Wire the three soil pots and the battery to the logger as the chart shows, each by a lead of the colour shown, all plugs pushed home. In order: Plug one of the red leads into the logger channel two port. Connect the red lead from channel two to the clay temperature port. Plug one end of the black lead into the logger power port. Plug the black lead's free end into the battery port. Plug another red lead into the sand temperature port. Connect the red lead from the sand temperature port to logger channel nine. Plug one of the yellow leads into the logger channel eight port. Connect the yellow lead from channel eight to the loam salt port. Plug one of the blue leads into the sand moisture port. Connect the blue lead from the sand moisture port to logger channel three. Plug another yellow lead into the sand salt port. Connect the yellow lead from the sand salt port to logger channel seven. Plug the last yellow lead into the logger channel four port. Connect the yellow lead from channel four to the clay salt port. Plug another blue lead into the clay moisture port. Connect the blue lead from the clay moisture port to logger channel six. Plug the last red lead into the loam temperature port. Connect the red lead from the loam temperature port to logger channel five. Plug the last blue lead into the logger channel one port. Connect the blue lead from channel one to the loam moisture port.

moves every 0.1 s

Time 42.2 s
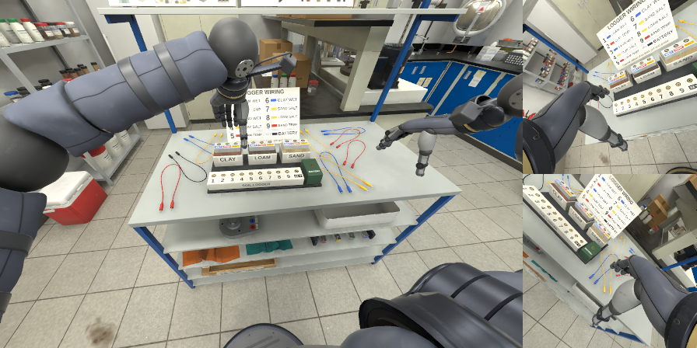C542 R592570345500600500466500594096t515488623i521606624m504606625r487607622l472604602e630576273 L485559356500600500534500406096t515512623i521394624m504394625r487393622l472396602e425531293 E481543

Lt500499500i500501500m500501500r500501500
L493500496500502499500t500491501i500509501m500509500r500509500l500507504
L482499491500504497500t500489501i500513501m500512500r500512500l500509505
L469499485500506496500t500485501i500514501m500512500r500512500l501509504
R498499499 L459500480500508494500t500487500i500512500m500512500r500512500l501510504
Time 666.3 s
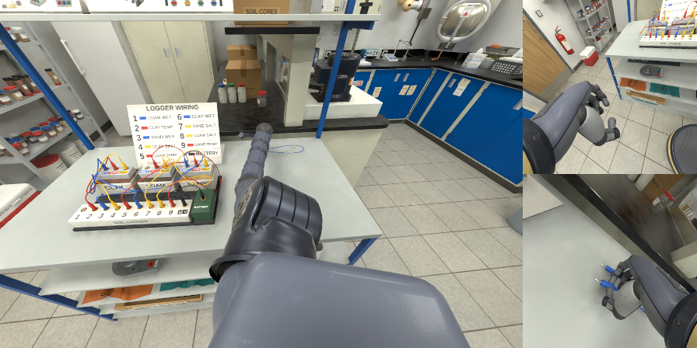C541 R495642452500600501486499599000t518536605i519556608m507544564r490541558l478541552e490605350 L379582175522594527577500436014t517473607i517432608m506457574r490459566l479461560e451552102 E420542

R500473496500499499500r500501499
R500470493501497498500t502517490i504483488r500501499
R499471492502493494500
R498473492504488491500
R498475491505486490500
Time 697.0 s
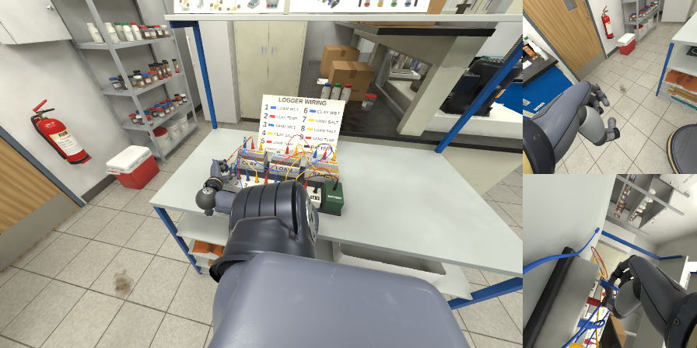C541 R469621394565524572428490568000t518535606i519555608m507545563r490543556l478541551e533618331 L379582175522594527577500436014t517473607i517432608m506457574r490459566l479461560e451552102 E420542

R500503500
R500503500
R500503500
R500504500
R499504498500500500500
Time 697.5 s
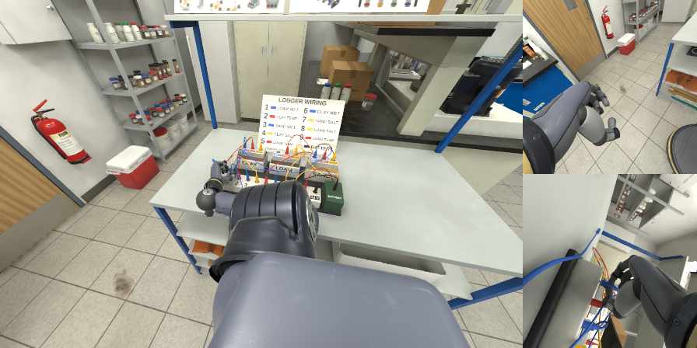C541 R469622395565524572428490568000t517535606i519555608m507545563r490543556l478541551e533619331 L379582175522594527577500436014t517473607i517432608m506457574r490459566l479461560e451552102 E420542

R497504496
R497505497
R498505498
hold
hold
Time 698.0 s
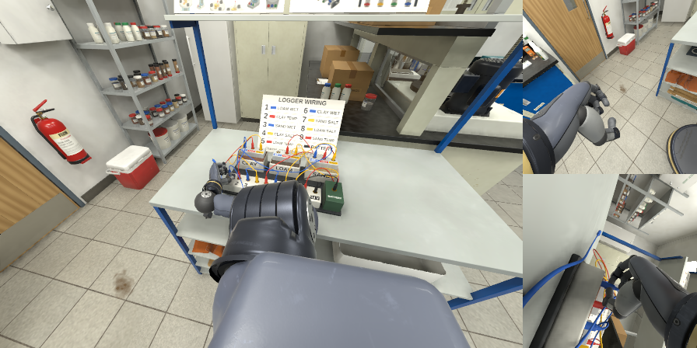C541 R467623393565524572428489568000t517535606i519555607m507545563r490543556l478541551e532620330 L379582175522594527577500436014t517473607i517432608m506457574r490459566l479461560e451552102 E420542

hold
R500503499
R500504499
R500506499
R500508499
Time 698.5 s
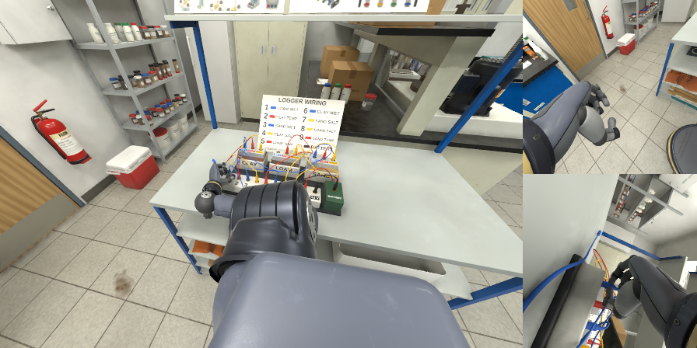C541 R467624393565523572428489568000t517535606i519555607m507545563r490543556l478541551e532620330 L379582175522594527577500436014t517473607i517432608m506457574r490459566l479461560e451552102 E420542

R501508500
R501509500
R501509501
hold
R502508500
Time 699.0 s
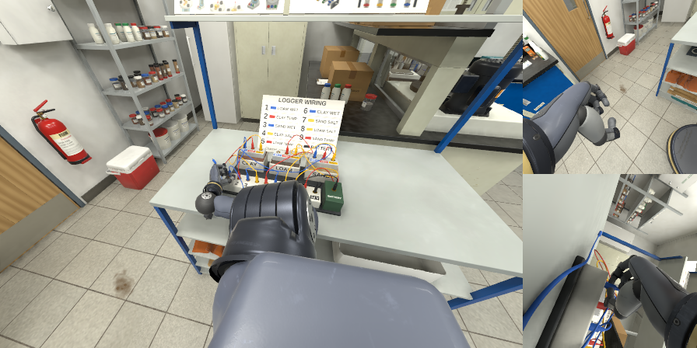C541 R467625394565523573428489568000t515536606i519556608m507545563r490543556l478541551e532620330 L379582175522594527577500436014t517473607i517432608m506457574r490459566l479461560e451552103 E420542

R502509498
R501509498
R500508498
R499507498
R499508499
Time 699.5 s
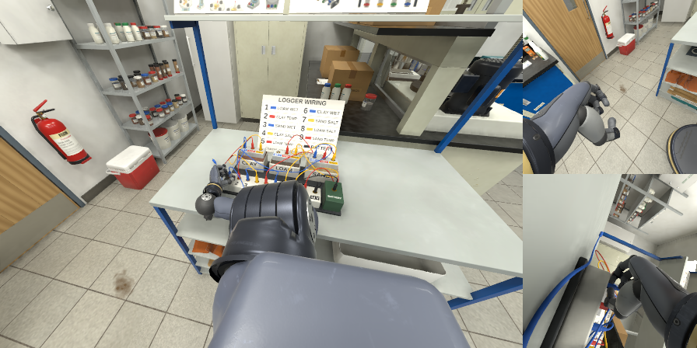C541 R467626393565524572428489568000t515536606i519556608m507545563r490543556l478541551e532620329 L379582175522594527577500436014t517473607i517432608m506457574r490459566l479461560e451552102 E420542

hold
R501509500t506516492i504482487
hold
hold
hold
R501505500t503508496i502490494
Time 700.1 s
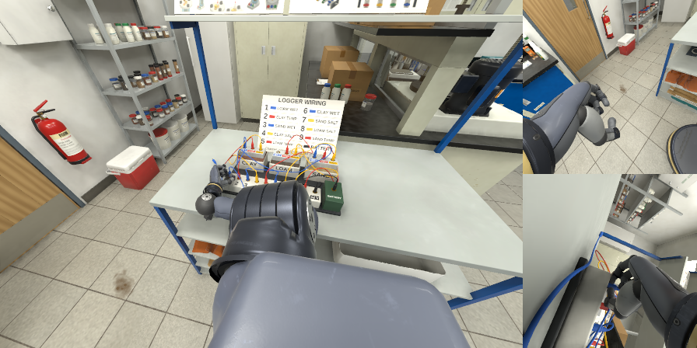C541 R467626394565524573428488568000t515536606i519556608m507545563r490543556l478541551e532620330 L379582175522594527577500436014t517473607i517432608m506457574r490459566l479461560e451552103 E420542

R500502500t499500500i500499500
Rt500498500i500501500
R501502500t500497501i500503500
Rt501497500i500503499
R500500499t501494501i499507499m500499503r500499502l500500502
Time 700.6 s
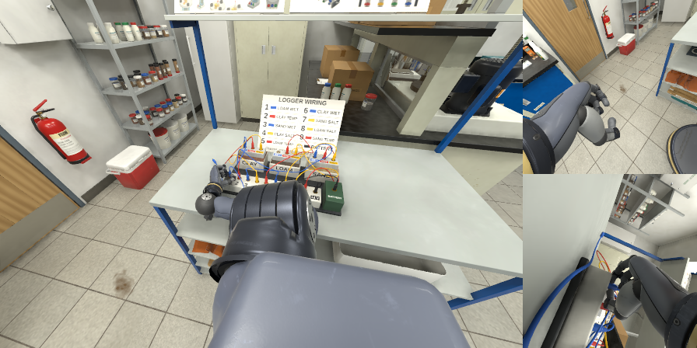C541 R467626393565524572428490568005t514533607i518559608m507545563r490543556l478541551e532620329 L379582175522594527577500436014t517473607i517432608m506457574r490459566l479461560e451552102 E420542

R497497496t502497500m500499506r501497503l500499504
R493494493i499504500r500498506l500499503e493500503
R489492490t502500499m500500506r500499504l501498505
R487488487m500500506l501500503
R486480486499500502500r500500502
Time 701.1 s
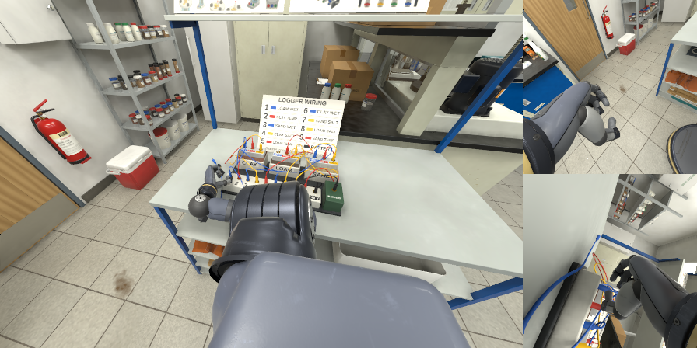C541 R464623389565524572428490568010t517529606i518565607m507544570r490540561l478540556e528621329 L379582175522594527577500436014t517473607i517432608m506457574r490459566l479461560e451552102 E420542

R487472487498500504500t500496500i499503500r500500502l500500502
R491461491497500505500r500500502
R494452496496500507500r500500502e476502506
R496454501495501511500i500501500r500500502e470506500
R497462504494501513500r500500502
